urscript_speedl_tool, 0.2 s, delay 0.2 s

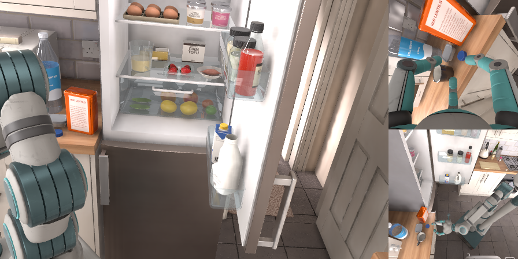R -474 623 1073, 16 46 87, -9 89 -46, 61, tips 0 -40 179, 36 21 179, -35 20 179. Camera 723, 5 49 87, 100 -10 0

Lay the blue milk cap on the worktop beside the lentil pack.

speedl(in_tool([-0.002, 0.004, -0.002, 0.00, 0.00, 0.00]), a=5)
rq_move(172)
set_thumb([0.000, 0.000, 0.000])
set_index([0.000, 0.000, 0.000])
set_middle([0.000, 0.000, 0.000])
